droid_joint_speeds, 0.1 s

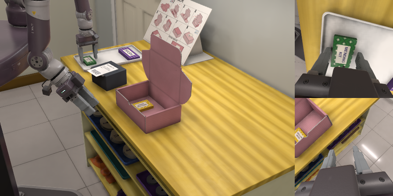R joints -31 7 73 106 27 -46 4, 365 -86 137, 65 2 -76, 3 -100 0, 44. L joints 72 54 27 89 0 10 53, 176 543 28, 0 0 -100, 82 58 0, 63. Torso joints 785. Base. Camera 657 -1020 737, -10 86 -51, 99 11 -1

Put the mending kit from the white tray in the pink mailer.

[0.00, 0.00, 0.00, 0.00, 0.01, 0.00, 0.00, 0.53, 0.00, 0.14, 0.02, -0.10, 0.00, -0.06, 0.00, 0.33, 0.000, 0.000, 0.000, 0.00]
